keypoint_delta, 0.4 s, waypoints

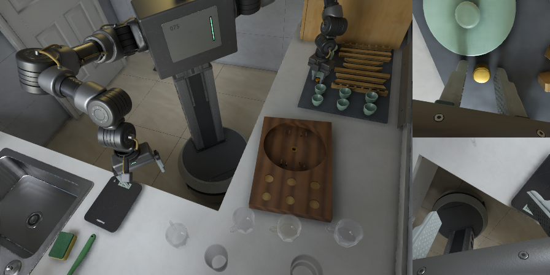R -313 713 435, 0 100 0, -94 0 -35, 110. L 415 982 1078, 0 100 0, 65 0 -76, 34. Base. Camera 1010, -12 78 61, 99 16 0

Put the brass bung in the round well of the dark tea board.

R500500500 L500497500489500513511500487 B500500500
